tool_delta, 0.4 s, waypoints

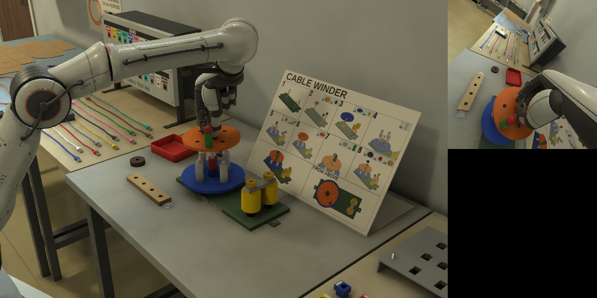R -44 532 1178, -1 100 0, -33 0 95, 18, tips 21 49 176, 34 88 178, 8 89 177, -14 60 79, -31 60 72. Base. Camera 700, -1 45 89, 100 2 0

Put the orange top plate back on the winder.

R499500504499499500485t504523492i498487496m500490496r500500500l501499500 B500500500
